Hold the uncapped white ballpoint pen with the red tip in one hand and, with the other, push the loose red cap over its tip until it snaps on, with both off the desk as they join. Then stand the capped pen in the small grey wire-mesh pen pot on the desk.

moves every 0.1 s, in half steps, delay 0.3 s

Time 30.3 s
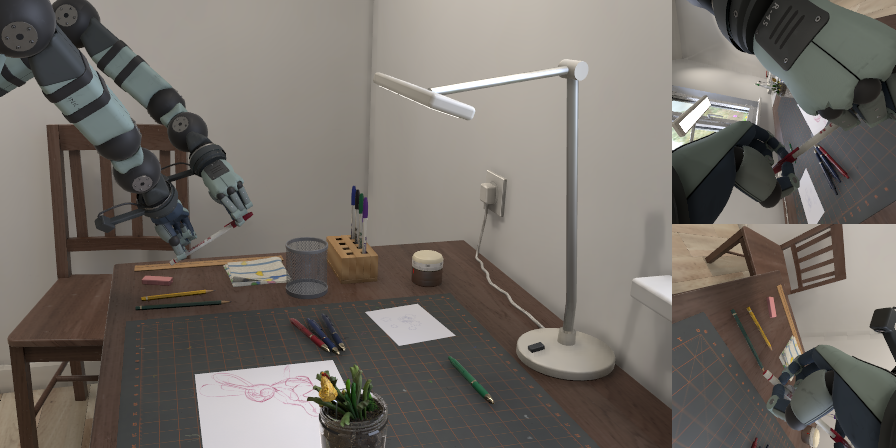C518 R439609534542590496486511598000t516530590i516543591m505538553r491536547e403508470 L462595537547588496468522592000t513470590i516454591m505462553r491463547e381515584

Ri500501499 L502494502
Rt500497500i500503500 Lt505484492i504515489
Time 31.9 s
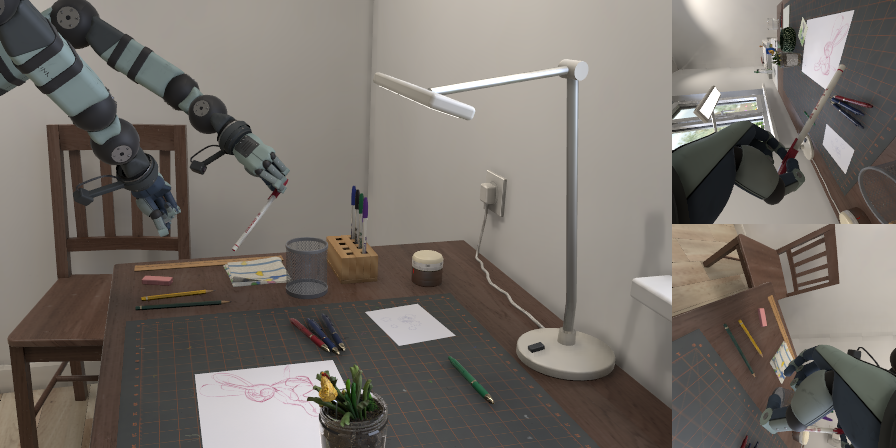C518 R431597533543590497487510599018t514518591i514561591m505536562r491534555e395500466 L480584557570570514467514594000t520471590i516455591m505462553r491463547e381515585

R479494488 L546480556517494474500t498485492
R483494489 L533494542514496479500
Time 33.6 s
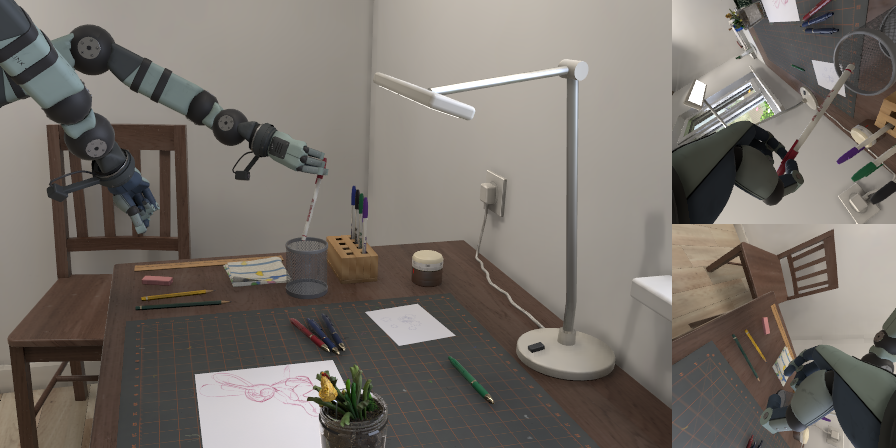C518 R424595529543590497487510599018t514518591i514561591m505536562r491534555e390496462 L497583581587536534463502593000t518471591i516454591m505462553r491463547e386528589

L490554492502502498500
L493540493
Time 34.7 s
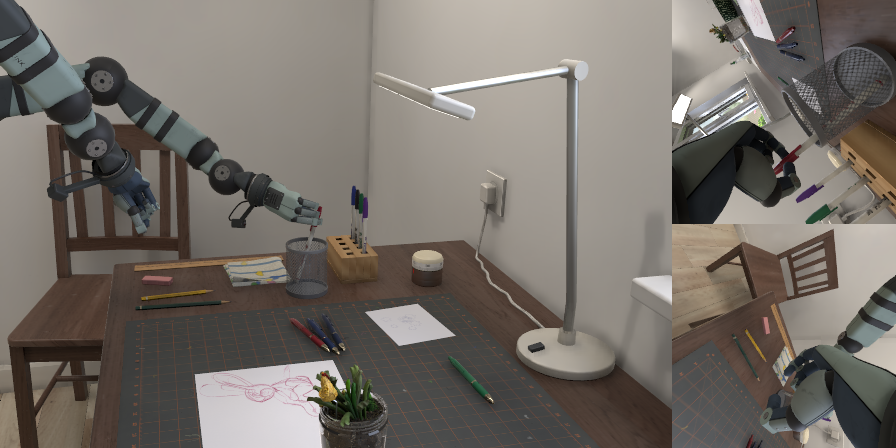C518 R424595529543590497487510599018t514518591i514561591m505536562r491534555e390496462 L495605579587536534463502593000t514471591i516455591m505462553r491463547e391542588

Li500499500
hold
Lt500500499i500499499
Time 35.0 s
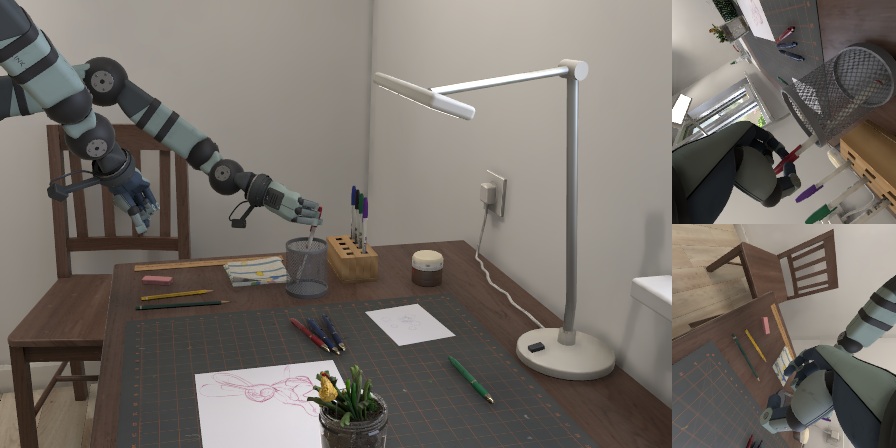C518 R424595529543590497487510599018t514518591i514561591m505536562r491534555e390496462 L495605579587536534463502593000t514471591i516454591m505462553r491463547e391542588

Lt500501499i500499499
Lt500505499i499494499m500500501r500501501
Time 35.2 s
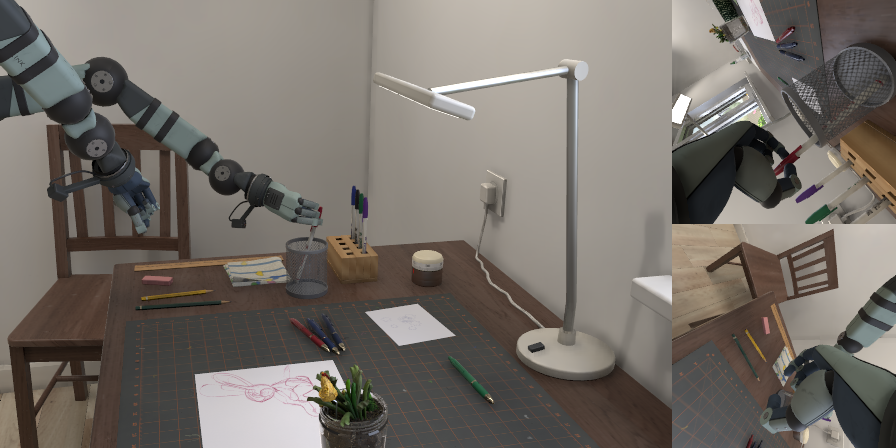C518 R424595529543590497487510599018t514518591i514561591m505536562r491534555e390496462 L495605578587536534463502593003t514473591i515453592m505462553r491463547e391542588

Lt500510500i499488499m500501505r500501504
Lt499512500i498486500m500501506
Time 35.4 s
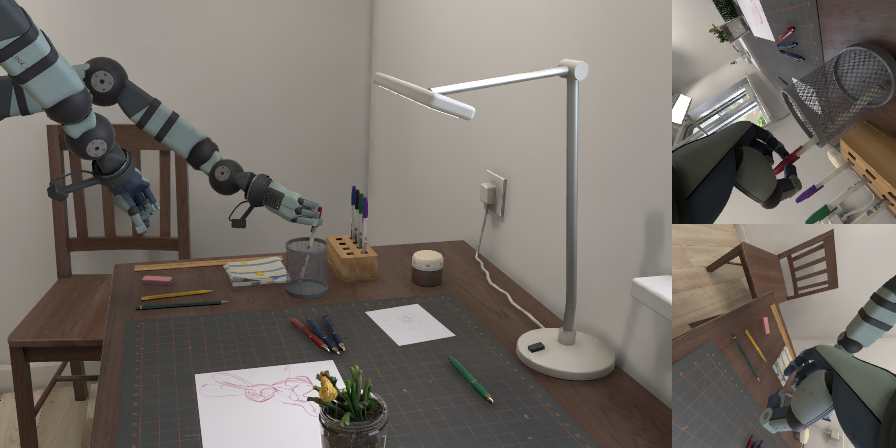C518 R424595529543590497487510599018t514518591i514561591m505536562r491534555e390496462 L495605578587536534463502593003t514473591i515452592m505462553r491463547e391542588

Lt500508501m500501506r500501504
Lt500503500m500500505r500501504
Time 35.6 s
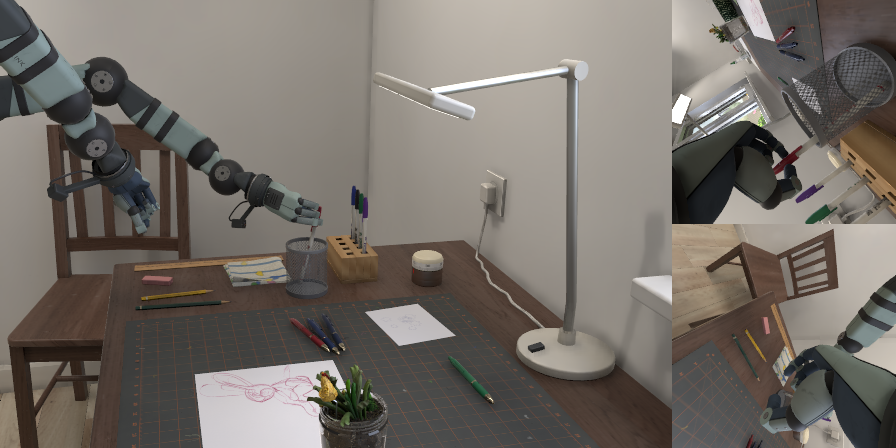C518 R424595529543590497487510599018t514518591i514561591m505536562r491534555e390496462 L495605578587536534463502593005t514474590i515451591m505462553r491464547e391542588

Lr500501504
Lt500499500r500501504
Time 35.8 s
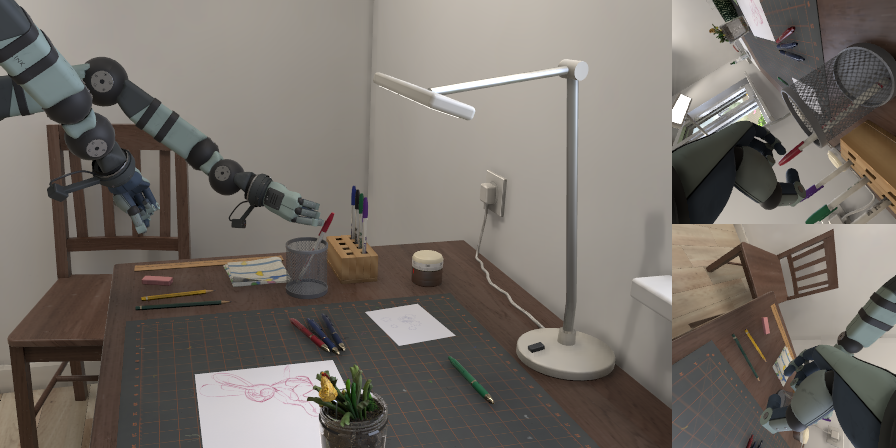C518 R424595529543590497487510599018t514518591i514561591m505536562r491534555e390496462 L495605578587536534463502593016t513482590i514442591m505463557r491465550e391542588

hold
hold
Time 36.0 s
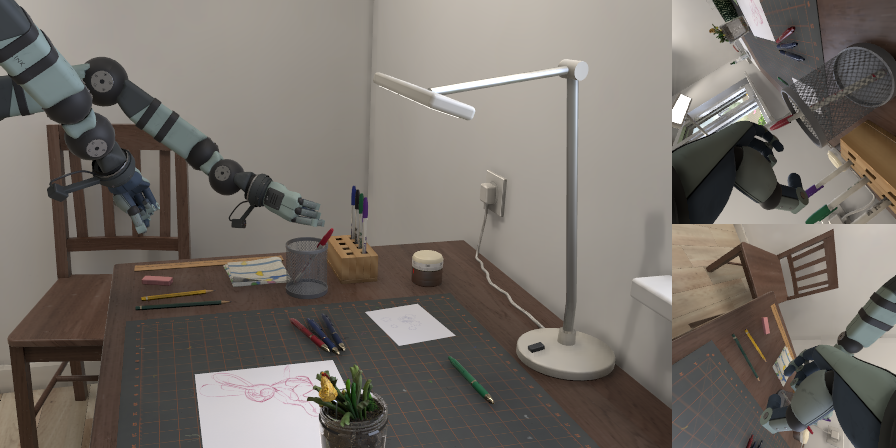C518 R424595529543590497487510599018t514518591i514561591m505536562r491534555e390496462 L495605578587536534463502593022t513485591i514438591m505464560r491465552e391542588

hold
L498490500
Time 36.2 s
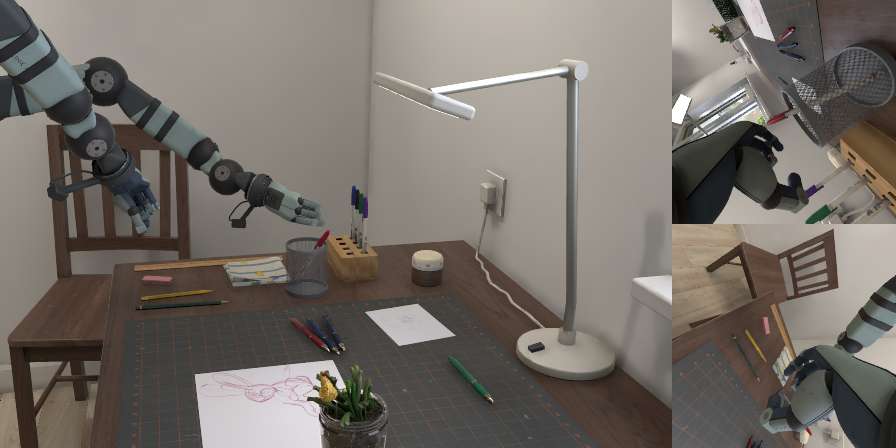C518 R424595529543590497487510599018t514518591i514561591m505536562r491534555e390496462 L495605578587536534463502593022t513485591i514437591m505464562r491466554e391542588

L498478502
L495460505
L489446506
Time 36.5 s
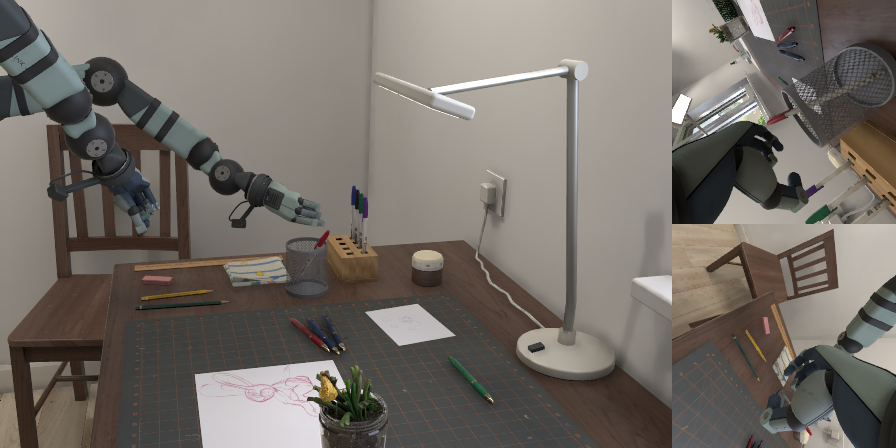C518 R424595529543590497487510599018t514518591i514561591m505536562r491534555e390496462 L495605578587536534463502593021t513484591i514437591m505463562r491466556e391542588

L474432503
L455426499e468424511
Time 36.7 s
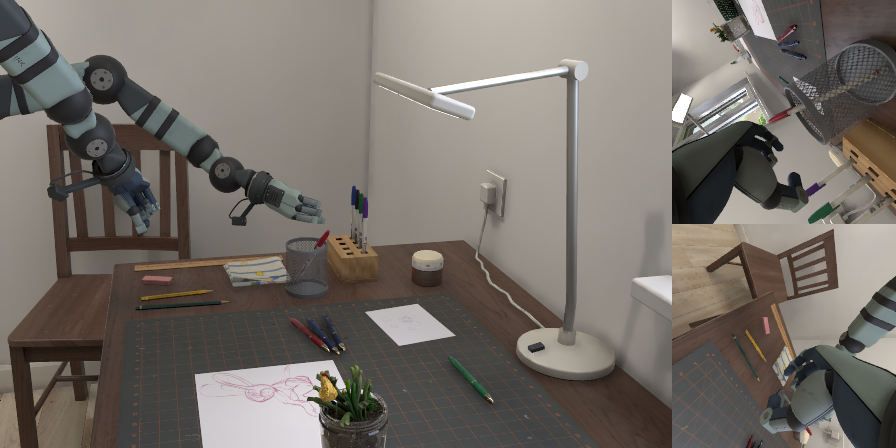C518 R424595529543590497487510599018t514518591i514561591m505536562r491534555e390496462 L495603579587536534463502593021t513484591i514437591m505463562r491466556e390540588

L448432496
L452448496
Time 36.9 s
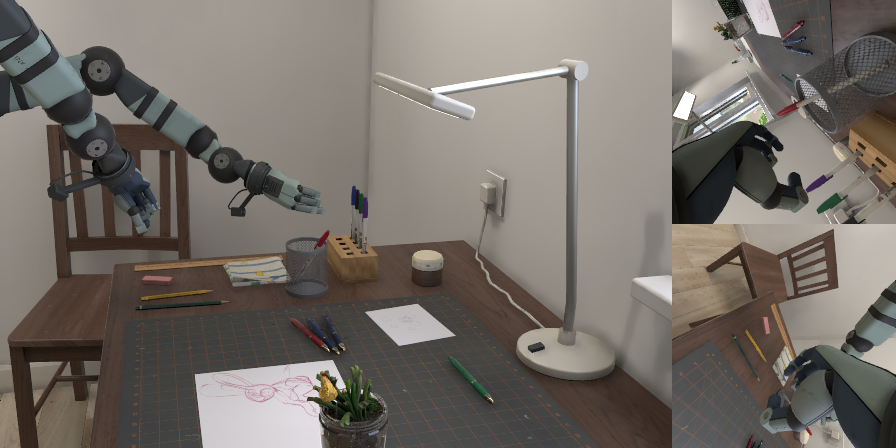C518 R424595529543590497487510599018t514518591i514561591m505536562r491534555e390496462 L494598580587536534463502593021t513484591i514437591m505463562r491466556e389535589

L469470498
L487488499
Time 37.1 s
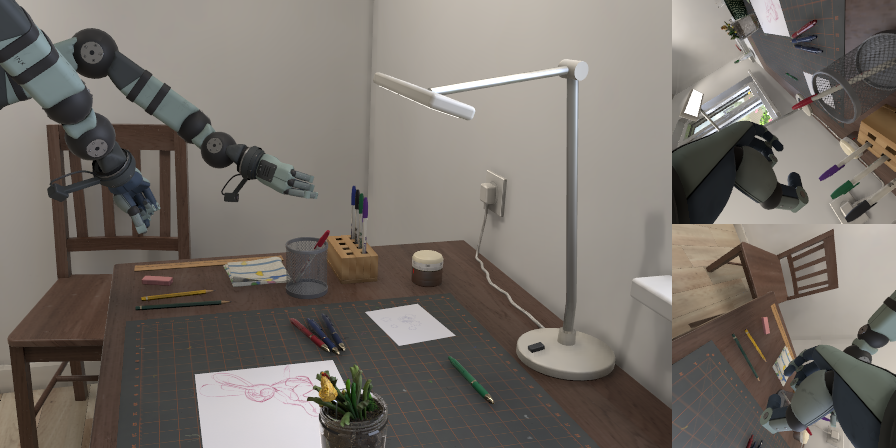C518 R424595529543590497487510599018t514518591i514561591m505536562r491534555e390496462 L490590580587535534463502593021t513484591i514437591m505463562r491466556e386526589

hold
hold
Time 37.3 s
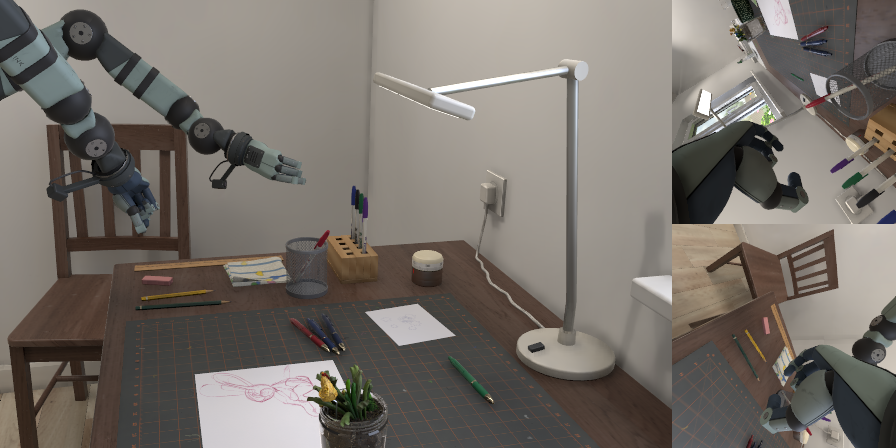C518 R424594529543590497487510599018t514518591i514561591m505536562r491534555e390496462 L485584579587535534463502593021t513484591i514437591m505463562r491466556e382519590

hold
hold
